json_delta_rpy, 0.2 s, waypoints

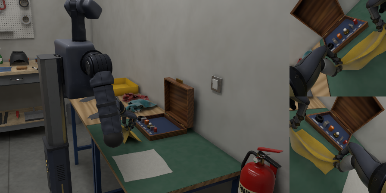R 316 -22 911, 4 0 -100, 99 10 4, 0, tips 15 33 124, 23 46 124, 6 47 125, -10 42 59, -22 41 53. L 324 168 910, 3 -1 -100, -98 18 -4, 1, tips 15 -32 124, 23 -46 124, 6 -51 124, -10 -42 59, -21 -41 54. Camera -332 -1385 1607, 46 83 -31, 88 -48 1

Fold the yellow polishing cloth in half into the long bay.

{"right": {"position": {"x": 29.5, "y": -1.9, "z": 35.9}, "rotation": {"roll": 0.0, "pitch": 0.1, "yaw": 0.0}, "thumb": {"thumb_x": 0.6, "thumb_y": 6.9, "thumb_z": -1.8}, "index": {"index_x": -0.7, "index_y": -1.6, "index_z": -0.8}, "middle": {"middle_x": 0.4, "middle_y": -0.7, "middle_z": -0.9}, "ring": {"ring_x": 0.0, "ring_y": 0.0, "ring_z": 1.0}, "little": {"little_x": 0.4, "little_y": -0.3, "little_z": 0.2}}, "left": {"position": {"x": 30.1, "y": -0.6, "z": 35.9}, "rotation": {"roll": 0.0, "pitch": 0.1, "yaw": 0.0}, "grip": 0.00, "thumb": {"thumb_x": 0.1, "thumb_y": -2.5, "thumb_z": -0.5}, "index": {"index_x": -0.7, "index_y": 1.9, "index_z": -0.8}, "middle": {"middle_x": 0.0, "middle_y": -0.5, "middle_z": -0.1}, "ring": {"ring_x": -0.2, "ring_y": 0.5, "ring_z": 0.3}, "little": {"little_x": 0.4, "little_y": 0.3, "little_z": 0.2}}}
